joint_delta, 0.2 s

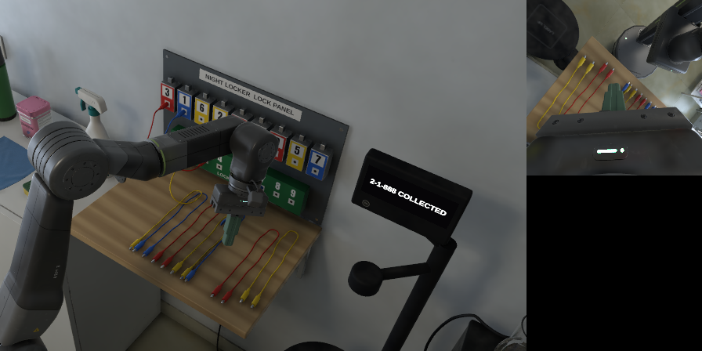R joints 43 30 64 -8 104 113, 332 -382 1017, -33 12 -94, -36 90 24, 0. Torso joints 320. Base. Camera -433 -445 1858, 76 1 -65, 12 -99 12

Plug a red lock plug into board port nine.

R511536500477517733501
